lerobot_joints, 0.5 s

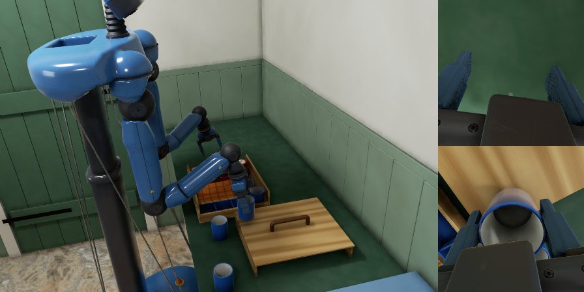R joints -9 -6 127 -6 -110 22, 414 -183 143, 21 -6 -98, -26 -97 0, 66. L joints 47 -7 115 8 -99 -130, 339 445 75, 21 2 -98, -97 -8 -21, 90. Torso joints 729. Base. Camera 231 -1323 955, 7 90 -44, 99 -12 -8
{"right_j1.pos": -9.0, "right_j2.pos": -5.8, "right_j3.pos": 127.0, "right_j4.pos": -5.5, "right_j5.pos": -109.9, "right_j6.pos": 21.6, "right_grip.pos": 70, "left_j1.pos": 46.7, "left_j2.pos": -6.6, "left_j3.pos": 114.9, "left_j4.pos": 7.9, "left_j5.pos": -98.8, "left_j6.pos": -129.8, "left_grip.pos": 95, "t1.pos": 728.6, "forward.pos": 0.0, "left.pos": 0.0, "turn_left.pos": 0.0}

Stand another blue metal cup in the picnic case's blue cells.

{"right_j1.pos": -26.6, "right_j2.pos": -1.7, "right_j3.pos": 121.3, "right_j4.pos": -5.1, "right_j5.pos": -108.6, "right_j6.pos": 21.3, "right_grip.pos": 65, "left_j1.pos": 46.7, "left_j2.pos": -6.6, "left_j3.pos": 114.9, "left_j4.pos": 8.0, "left_j5.pos": -98.8, "left_j6.pos": -129.8, "left_grip.pos": 95, "t1.pos": 728.6, "forward.pos": 0.0, "left.pos": 0.0, "turn_left.pos": 0.0}
